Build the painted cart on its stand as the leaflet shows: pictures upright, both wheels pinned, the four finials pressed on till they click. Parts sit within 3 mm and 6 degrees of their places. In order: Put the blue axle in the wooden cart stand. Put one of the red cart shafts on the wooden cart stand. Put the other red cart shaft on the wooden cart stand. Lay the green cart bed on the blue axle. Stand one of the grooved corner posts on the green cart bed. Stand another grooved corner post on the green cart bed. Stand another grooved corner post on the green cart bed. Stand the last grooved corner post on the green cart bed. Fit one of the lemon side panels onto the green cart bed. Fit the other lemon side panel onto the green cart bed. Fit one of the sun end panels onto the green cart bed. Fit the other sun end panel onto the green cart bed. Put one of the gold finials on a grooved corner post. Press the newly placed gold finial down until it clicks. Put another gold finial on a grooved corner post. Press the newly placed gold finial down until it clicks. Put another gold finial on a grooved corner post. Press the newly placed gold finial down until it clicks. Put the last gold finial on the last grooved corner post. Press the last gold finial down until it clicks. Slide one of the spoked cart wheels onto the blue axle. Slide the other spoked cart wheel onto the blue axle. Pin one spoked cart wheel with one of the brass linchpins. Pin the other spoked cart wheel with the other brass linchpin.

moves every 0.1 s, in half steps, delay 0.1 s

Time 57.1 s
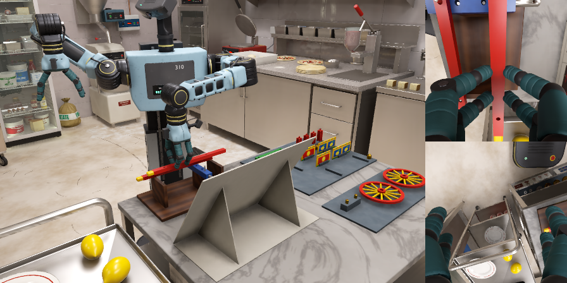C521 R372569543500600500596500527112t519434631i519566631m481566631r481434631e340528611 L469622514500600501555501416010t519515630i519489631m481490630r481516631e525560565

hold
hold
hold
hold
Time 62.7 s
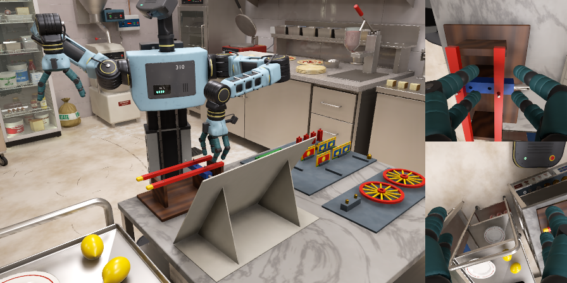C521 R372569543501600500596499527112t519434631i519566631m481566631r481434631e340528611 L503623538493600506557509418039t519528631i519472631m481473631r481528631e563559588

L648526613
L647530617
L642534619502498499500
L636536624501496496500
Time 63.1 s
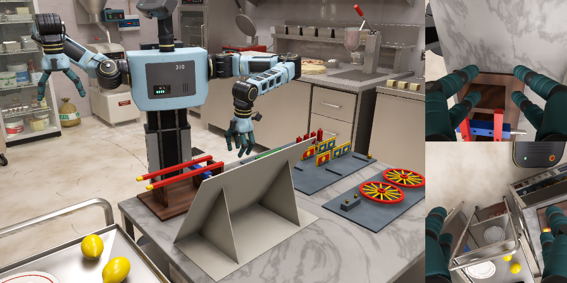C521 R372568543500600500596499527112t519434631i519566631m481566631r481434631e340528611 L526627555492599507558511419039t519528631i519472631m481473631r481528631e576562612

L631538628500496494500
L625540633498496493500
L619542640497498491500
L612546637495498490500
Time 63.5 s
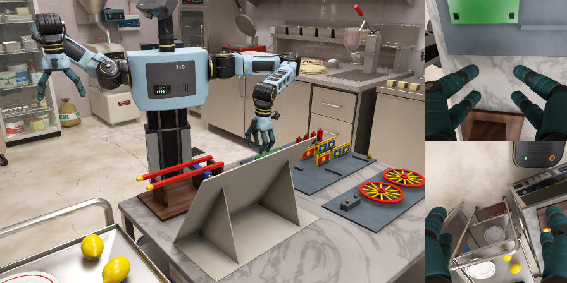C521 R372568543500600500596500527112t519434631i519566631m481566631r481434631e340528611 L546633575494600505560508420039t519528631i519472631m481473631r481528631e579565641

L601554630493498489500e446508670
L585564613495498490500
L561576583494498492500
L538576555
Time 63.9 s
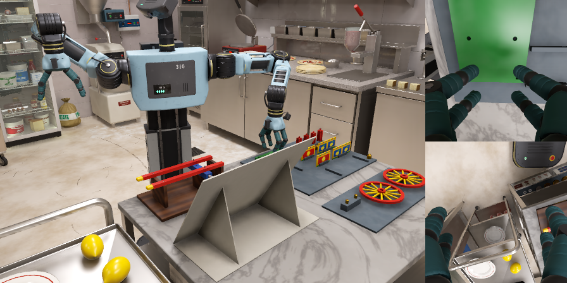C521 R372568544500600500596500527112t519434631i519566631m481566631r481434631e340527611 L560642592498600501561502421039t519528631i519472631m481473631r481528631e572566664

L521554529
hold
hold
hold
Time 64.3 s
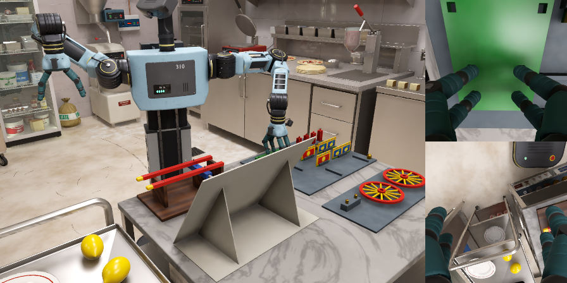C521 R372568543500600500596500527112t519434631i519566631m481566631r481434631e340527611 L563649596499600500561500421039t519528631i519472631m481473631r481528631e571566666

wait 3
L498500499
L499500498
hold
L498500499
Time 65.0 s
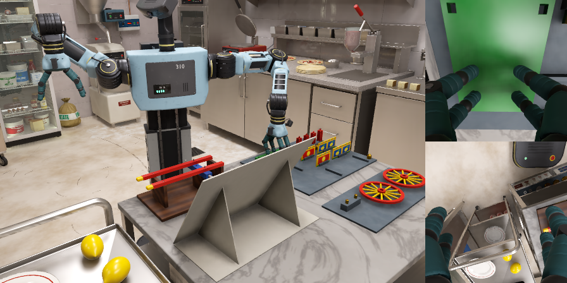C521 R372568543500600500596500527112t519434631i519566631m481566631r481434631e340527611 L563649596500600500561500421039t519528631i519472631m481473631r481528631e571566666

hold
hold
Lt500502500i500498500m500498500r500502500
Lt500516502i500484502m500484502r500516502
Lt500537499i500459498m500460498r500540497
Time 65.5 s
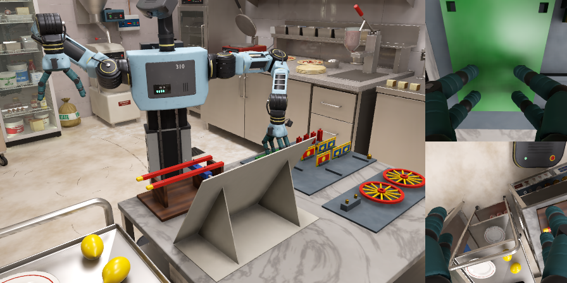C521 R372568543500600500596500527112t519434631i519566631m481566631r481434631e340527611 L563649595500600500561500421045t519531631i519470631m481470632r481531632e571566666

Lt500554489i500442487m500444488r500557487
Lt500549482i500447480m500449482r500553480
Lm500464481r500535481
Lt500516489
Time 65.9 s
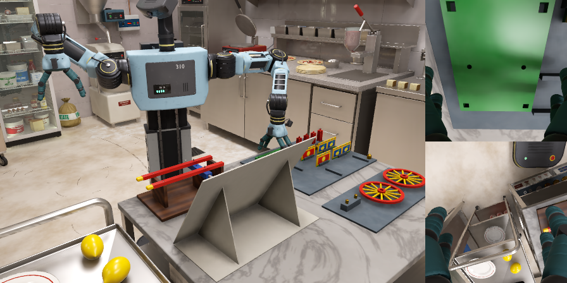C521 R372568543500600500596500527112t519434631i519566631m481566631r481434631e340527611 L563649595500600500561500421112t519588618i519412618m481414620r481588619e571566666

hold
hold
Lt500490507i500511507m500510506r500489507
Lt500487509i500513509m500513509r500487509
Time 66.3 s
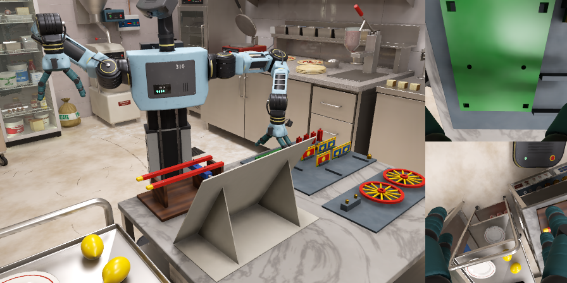C521 R372568543500600500596500527112t519434631i519566631m481566631r481434631e340527611 L563649595500600500561500421112t519593615i519409615m481407614r481592615e571566666

Lt500488507i500513508r500487508
Lt500490505i500511507m500511507r500488507
Lt500502498i500499499m500500499r500499500
Lt500495503i500509505m500510505r500491505
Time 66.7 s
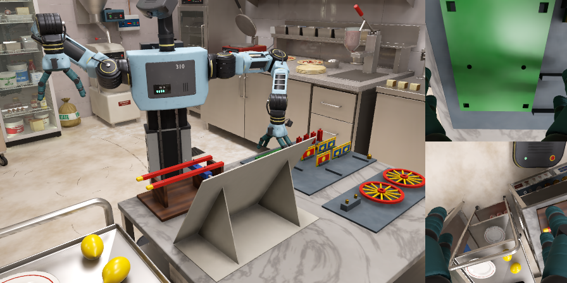C521 R372568543500600500596500527112t519434631i519566631m481566631r481434631e340527611 L563649595500600500561500421112t519579623i519422624m481420623r481578624e571566666

Lt500496503i500503502m500504502r500497502
Lt500495503i500507504m500508505r500495503
Li500501501m500501501r500500501
Lt500496502i500507503m500506503r500494503
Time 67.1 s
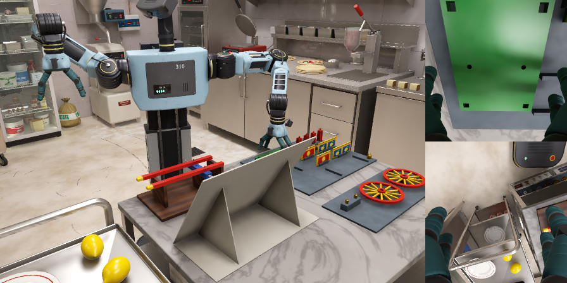C521 R372568543500600500596500527112t519434631i519566631m481566631r481434631e340527611 L563649595500600500561500421112t519576625i519426627m481426626r481574626e571566666

Lt500499501i500499499m500499500r500501500
hold
Lm500498499
hold
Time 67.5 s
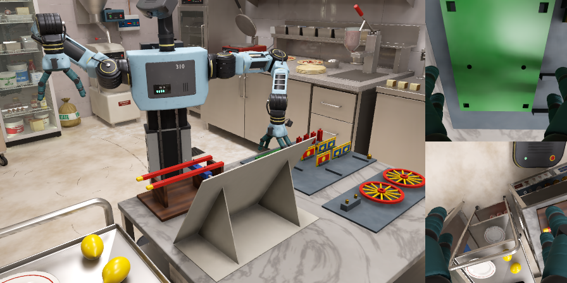C521 R372568543500600500596500527112t519434631i519566631m481566631r481434631e340527611 L563649595500600500561500421112t519575626i519426626m481425626r481575626e571566666

hold
L502514501
L501528502501500498500
L501532502
L501528502
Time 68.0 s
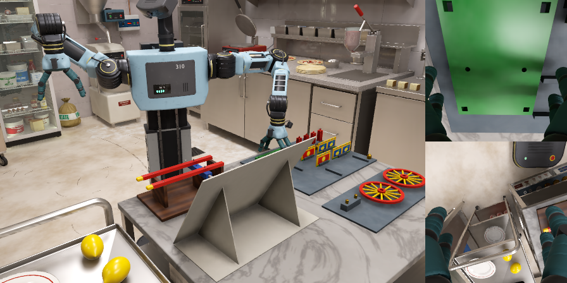C521 R372568543500600500596500527112t519434631i519566631m481566631r481434631e340527611 L563653596500600501561500421112t519575626i519425626m481425626r481575626e572566664

hold
hold
hold
hold
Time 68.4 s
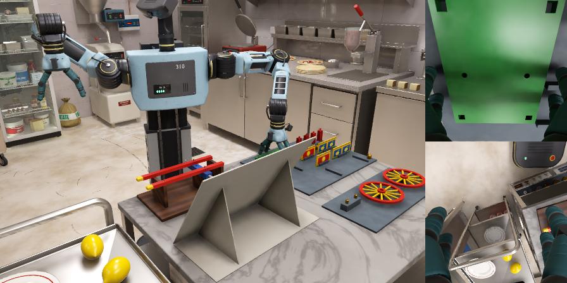C521 R372568543500600500596500527112t519434631i519566631m481566631r481434631e340527611 L563655596500600500561500421112t519575626i519425626m481425626r481575626e572566663

Lt500494504i500504503m500505504r500493504
Lt500488505i500510505m500512505r500487505
Lt500487505i500510505m500512505r500487505
Lt500495502i500510503m500506502r500495502
Lt500496501i500500501m500505501r500495501
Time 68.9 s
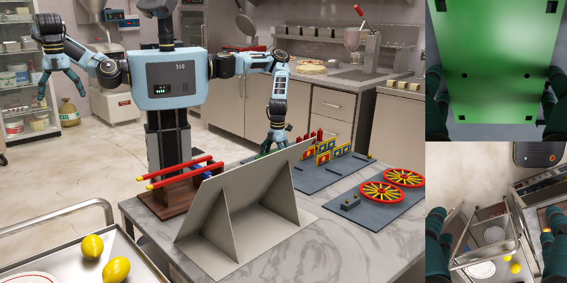C521 R372568543500600500596500527112t519434631i519566631m481566631r481434631e340527611 L563655596500600500561500421112t519566630i519433630m481433630r481566630e572566663

Lt500489503i500508503m500516504r500485504
Lt500481504i500519506m500528506r500473505
Lt500477504i500529506m500536505r500465504
Lr500467504
L498502501t500480503i500526505m500533505r500470504
Lt500482503i500524505m500532505r500472504
Lt500483503i500522505m500530505r500474504
Lt500484503i500519505m500527505r500476504
Lt500486503i500517504m500525505r500479504
Lt500487503i500515504m500523505r500481504
L498496501t500488503i500513504m500521505r500483504
L498470499t500489503i500512504m500520505r500484504
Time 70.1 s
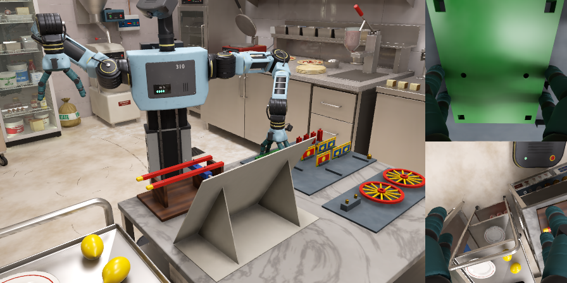C521 R372568543500600500596500527112t519434631i519566631m481566631r481434631e340527611 L563655596500600500561500421112t519563630i519433630m481434630r481563631e572566663

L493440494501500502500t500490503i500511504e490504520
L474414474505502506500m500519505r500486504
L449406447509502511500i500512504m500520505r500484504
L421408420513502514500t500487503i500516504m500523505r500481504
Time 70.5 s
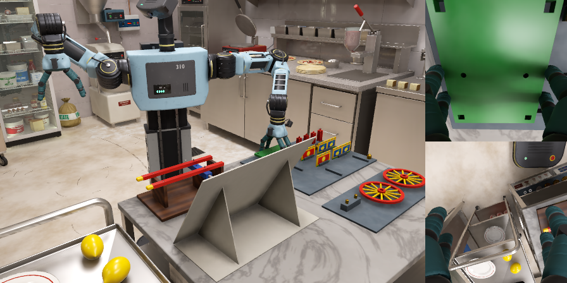C521 R372568544500600500596500527112t519434631i519566631m481566631r481434631e340527611 L561646594499600501561502421112t519563631i519433630m481434630r481563631e572566663

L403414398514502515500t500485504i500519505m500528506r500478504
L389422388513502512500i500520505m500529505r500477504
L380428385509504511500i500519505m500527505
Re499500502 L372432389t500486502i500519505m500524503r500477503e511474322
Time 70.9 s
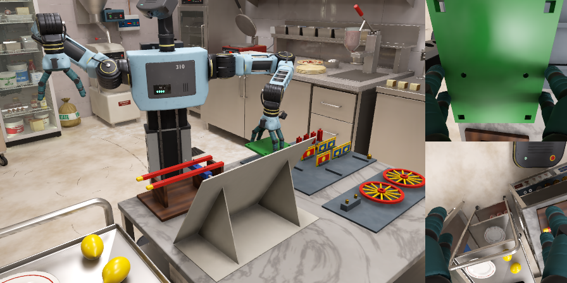C521 R372568543500600500596500527112t519434631i519566631m481566631r481434631e340527611 L547633579492599508560512421095t519554633i519443633m481448634r481552634e579565641

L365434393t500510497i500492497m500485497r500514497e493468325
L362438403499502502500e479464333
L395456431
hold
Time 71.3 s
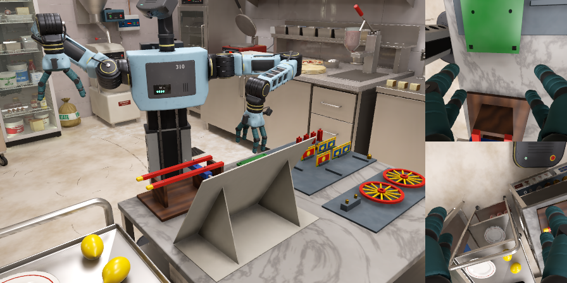C521 R372568543500600500596500527112t519434631i519566631m481566631r481434631e340527611 L527623562490599510559514420100t519559632i519443633m481444633r481556633e577560615

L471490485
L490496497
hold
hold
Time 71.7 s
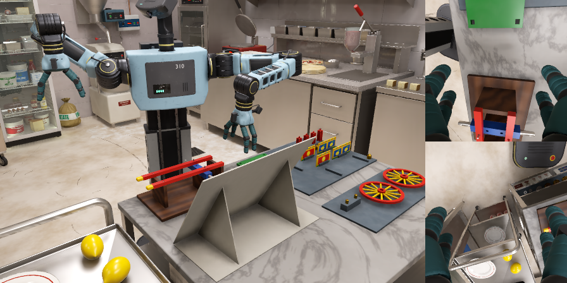C521 R372568543500600500596500527112t519434631i519566631m481566631r481434631e340527611 L521621559490599510558514420106t519561631i519439631m481439632r481561631e576559611

hold
L506478508t500509498i500491498m500491498r500509498
L517460520t500514494i500486494m500486494r500514494
L542460542501500498500t500513495i500487495
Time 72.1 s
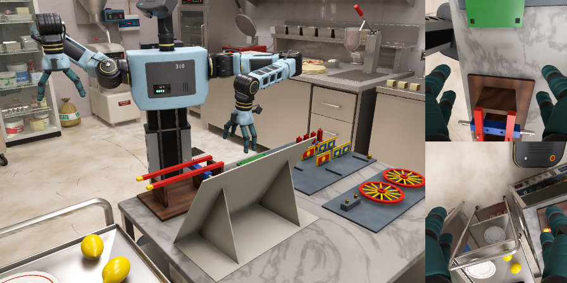C521 R372569543500600500596500527112t519434631i519566631m481566631r481434631e340527611 L522620559490599510558514420112t519565630i519435631m481436631r481565631e577559613

L565482563r500508496
L582522581501498496500
L590558591497498495500
L585588592494498492500
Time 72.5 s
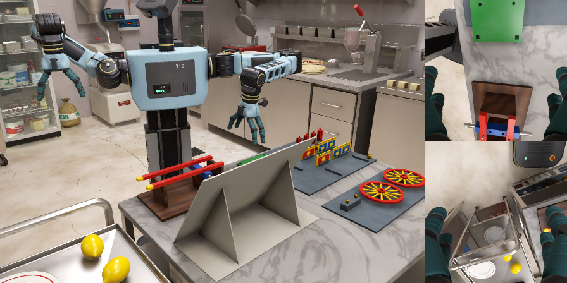C521 R372568543500600500596500527112t519434631i519566631m481566631r481434631e340527611 L531618568491599509559513420112t519575626i519425626m481425626r481575626e579561629

L578606588491498489500
L565614578489498486500
L552614565489498486500
L536608548491500489500
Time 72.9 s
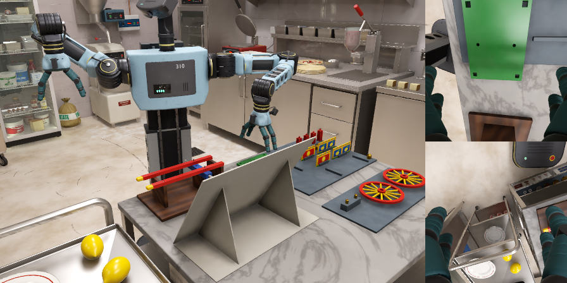C521 R372568543500600500596500527112t519434631i519566631m481566631r481434631e340527611 L544634581495600504560506421112t519575626i519425626m481425626r481575626e578565647

L522596532492500491500
L511566518
hold
L501514504
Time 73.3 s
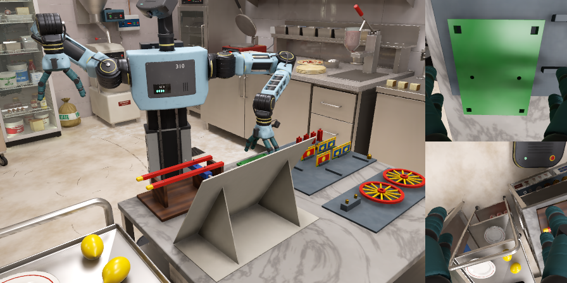C521 R372568543500600500596500527112t519434631i519566631m481566631r481434631e340527611 L547648585500600501561501421112t519575626i519425626m481425626r481575626e577566650

hold
hold
hold
L499514502
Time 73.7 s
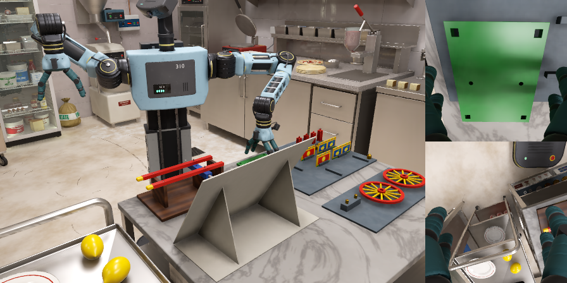C521 R372568543500600500596500527112t519434631i519566631m481566631r481434631e340527611 L547649586500600500561500421112t519575626i519425626m481425626r481575626e577566650

L501528502
L501534502
L499528502498500499500
L499518502
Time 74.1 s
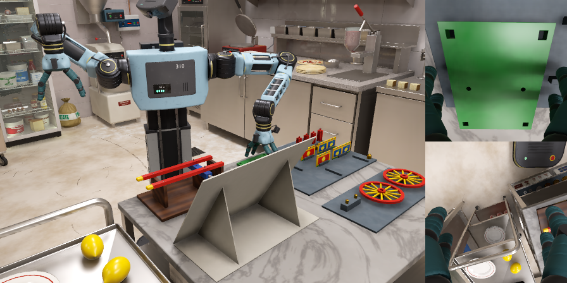C521 R372568543500600500596500527112t519434631i519566631m481566631r481434631e340527611 L548654586500600500561500421112t519575626i519425626m481425626r481575626e578566648

hold
hold
hold
hold
Lt500487505i500514505m500510505r500487505
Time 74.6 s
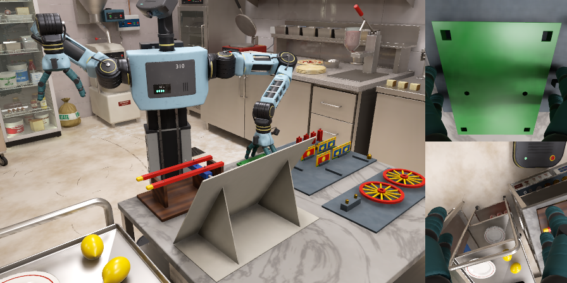C521 R372568543500600500596500527112t519434631i519566631m481566631r481434631e340527611 L548655586500600500561500421112t519575626i519425626m481425626r481575626e578567648

hold
Lt500488504m500510505
Lt500496502m500508503r500493502
Lt500490503i500515505m500505502r500487504
Lt500483504i500525505m500515504r500476505
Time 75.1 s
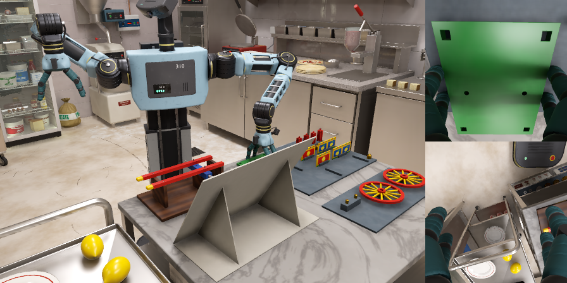C521 R372568543500600500596500527112t519434631i519566631m481566631r481434631e340527611 L548655586500600500561500421112t519564630i519434630m481433630r481564630e578567648

Lt500480504i500531505m500520505r500471505
Li500531506r500473505
Lt500484504i500528506m500518505r500476505
Lt500485503i500525505m500515504r500479504
Lt500487503i500524505m500513504r500481504
hold
Li500523505r500482504
L499494502t500488503i500522505m500512504r500483504
L499482502
L499466502m500511504r500484504
L499452502
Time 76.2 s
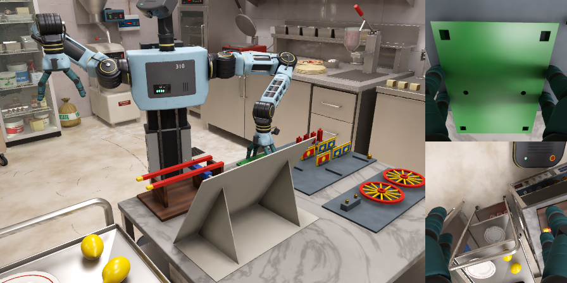C521 R372568543500600500596500527112t519434631i519566631m481566631r481434631e340527611 L548654586500600500561500421112t519563630i519433630m481433630r481563631e578566649

L499452502
L499466502i500523506m500513504r500483504
hold
Lt500487504i500524506m500514504r500482504
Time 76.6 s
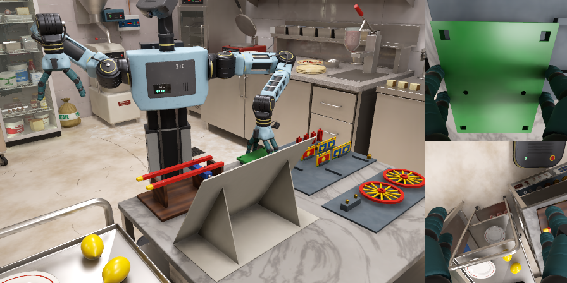C521 R372568543500600500596500527112t519434631i519566631m481566631r481434631e340527611 L548647586500600500561499421112t519563630i519433630m481433630r481563631e577565651

hold
L500498500t500486503i500526505m500515504r500481504
Lt500483503i500532505m500519505r500477504
Lt500481503i500537505m500524505r500472504
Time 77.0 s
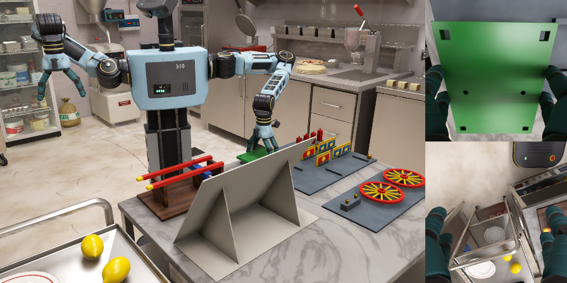C521 R372568543500600500596500527112t519434631i519566631m481566631r481434631e340527611 L548647586500600500561500421112t519563631i519433630m481433630r481563631e577565651

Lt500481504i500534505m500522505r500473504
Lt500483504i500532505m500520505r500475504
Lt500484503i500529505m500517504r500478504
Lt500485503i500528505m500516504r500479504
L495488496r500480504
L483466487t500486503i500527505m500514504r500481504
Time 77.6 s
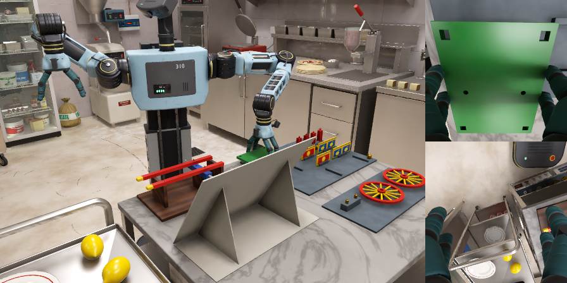C521 R372568543500600500596500527112t519434631i519566631m481566631r481434631e340527611 L548646586500600500561500421112t519563631i519434630m481433630r481563631e577565651

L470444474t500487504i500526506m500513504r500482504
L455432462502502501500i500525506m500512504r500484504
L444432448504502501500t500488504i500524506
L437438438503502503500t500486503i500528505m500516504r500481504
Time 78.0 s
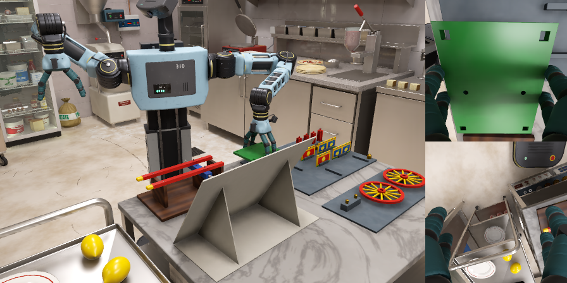C521 R372568543500600500596500527112t519434631i519566631m481566631r481434631e340527611 L542637580500600500560500420112t519563631i519433630m481433630r481563631e578565645

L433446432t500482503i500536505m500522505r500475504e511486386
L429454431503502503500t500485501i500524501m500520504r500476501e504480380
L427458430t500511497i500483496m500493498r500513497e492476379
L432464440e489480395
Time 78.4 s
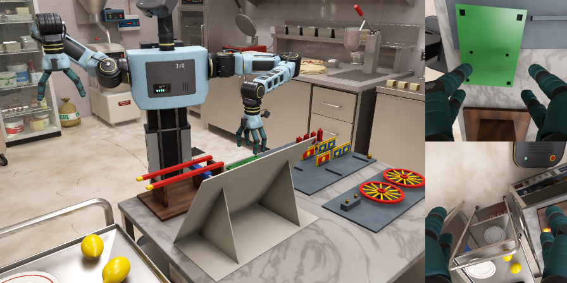C521 R372568543500600500596500527112t519434631i519566631m481566631r481434631e340526611 L531630570499600502560503420067t519546634i519463635m481453635r481540635e579563627

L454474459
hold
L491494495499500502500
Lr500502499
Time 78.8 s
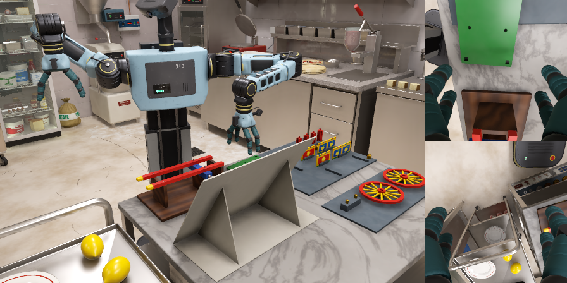C521 R372569543500600500596500527112t519434631i519566631m481566631r481434631e340527611 L525627564499600503560503420105t519561631i519440631m481439631r481560632e578561618

hold
hold
L504482514504502501500t500507499i500492499m500493499r500507499
L510472528506502502500t500514495i500485495m500486495r500514495
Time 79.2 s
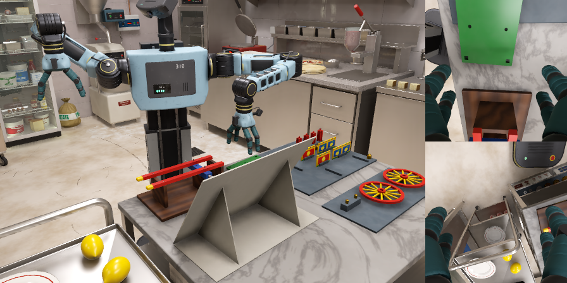C521 R372569543500600500596500527112t519434631i519566631m481566631r481434631e340527611 L525626565498600503559504420108t519563631i519438631m481438631r481562631e578561618

L517498547508504502500i500487495
L523544557510506503500
L519592549504508501500
L513620535496508499500
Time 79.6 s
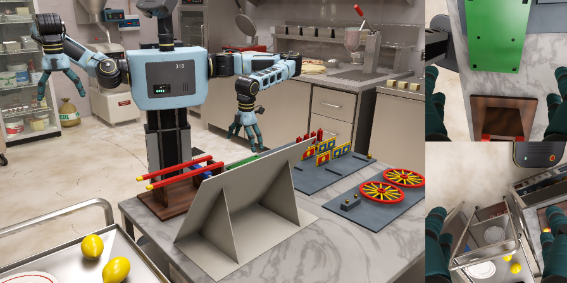C521 R372568543500600500596500527112t519434631i519566631m481566631r481434631e340527611 L528630572497600507557508418112t519575626i519426626m481426627r481574627e579563625

L504622520488506497500m500499499
L501608511487506496500
L498574508
L499542504
